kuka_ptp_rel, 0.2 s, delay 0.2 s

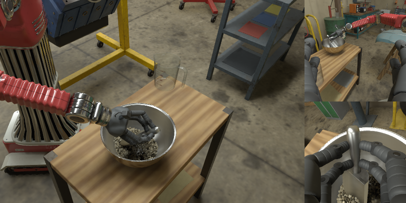R joints 10 89 -23 84 -67 13 -90, 586 -659 148, 87 -1 -49, -21 -91 -36, 13, tips 18 -15 144, 18 13 144, -18 13 145, -18 -10 143. L joints 60 20 -17 91 -61 86 -132, 499 44 416, -26 -96 -7, -97 26 0, 126, tips 18 74 147, 18 -74 147, -18 -74 147, -18 74 147. Torso joints 389. Camera 513 -1221 828, 10 72 -69, 100 -8 6

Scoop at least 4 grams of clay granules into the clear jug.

R: PTP_REL {A1 2.85, A2 -2.67, A3 1.94, A4 -2.29, A5 -3.62, A6 8.09, A7 2.97}
R: GRIP(0.0)
